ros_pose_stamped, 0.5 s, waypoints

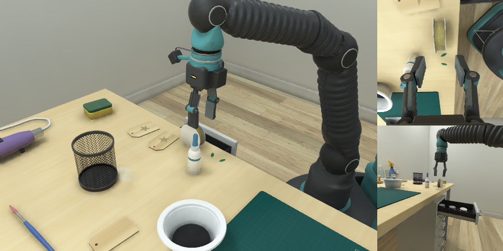R 559 191 318, 0 3 -100, -72 -69 -2, 48. Camera 639 811 695, -7 -84 -54, -100 6 3
pose: {position: {x: 0.5589, y: 0.1913, z: 0.3184}, orientation: {x: -0.919, y: 0.393, z: 0.005, w: 0.013}}
gripper: {position: 0.0477}

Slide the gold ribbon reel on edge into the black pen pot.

pose: {position: {x: 0.5607, y: 0.1915, z: 0.2906}, orientation: {x: -0.923, y: 0.385, z: -0.001, w: 0.000}}
